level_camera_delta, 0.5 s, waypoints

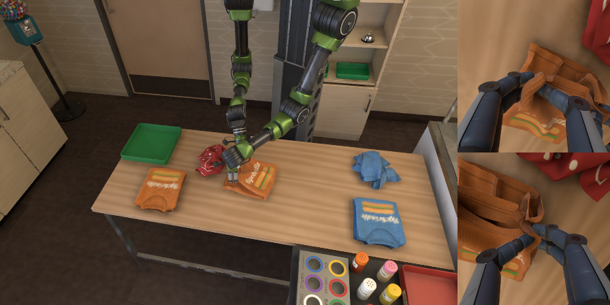R -2 1117 1007, 1 100 -4, -18 4 98, 0, tips 0 -7 141, 12 6 144, -12 6 144. L -46 1116 882, -3 100 1, -5 -1 100, 0, tips 0 5 140, 12 -7 144, -12 -8 144. Base. Camera 1190, -4 73 68, 100 6 0

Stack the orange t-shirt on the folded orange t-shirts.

R495527500t500519488i500481490m500483491 L495522501502500499500t500481489i500517492m500517491 B500500500
